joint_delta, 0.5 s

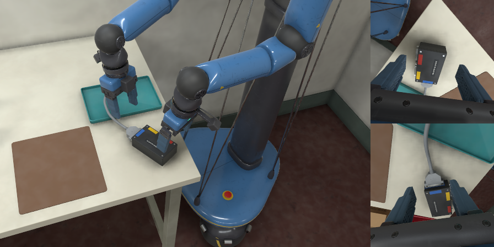R joints -25 20 68 9 -88 -86, 495 21 113, -6 15 -99, -93 -36 0, 62. L joints 1 -4 99 10 -91 -70, 426 185 115, 7 -16 -98, 93 36 0, 90. Torso joints 845. Camera 805 741 915, -40 -54 -74, -85 52 8

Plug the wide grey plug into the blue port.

done
